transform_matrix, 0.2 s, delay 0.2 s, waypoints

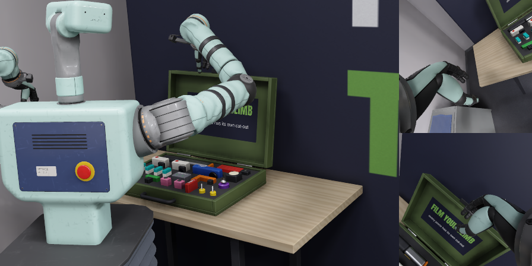R 653 -204 387, 24 16 -96, 94 -30 19, 24, tips 13 21 104, 17 58 105, 4 58 105. L 415 312 311, 0 0 -100, -100 0 0, 44, tips 13 -11 105, 18 -68 106, 3 -68 106. Base. Camera -1371 -610 780, 94 20 -29, 19 -98 -6
right matrix: 0.256 0.936 0.242 0.653 0.941 -0.298 0.157 -0.204 0.219 0.187 -0.958 0.387; gripper: 0.024; thumb: 0.013 0.021 0.104; index: 0.017 0.058 0.105; middle: 0.004 0.058 0.105
left matrix: -0.003 -1.000 -0.003 0.415 -1.000 0.003 0.000 0.312 0.000 0.003 -1.000 0.311; gripper: 0.044; thumb: 0.013 -0.011 0.105; index: 0.018 -0.068 0.106; middle: 0.003 -0.068 0.106
base: 0.000 0.000 0.000

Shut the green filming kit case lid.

right matrix: 0.317 0.890 0.328 0.728 0.906 -0.387 0.173 -0.240 0.281 0.243 -0.929 0.389
left matrix: -0.003 -1.000 -0.003 0.415 -1.000 0.003 0.001 0.312 -0.001 0.003 -1.000 0.311; index: 0.018 -0.067 0.106; middle: 0.004 -0.067 0.106
base: 0.001 0.000 0.000
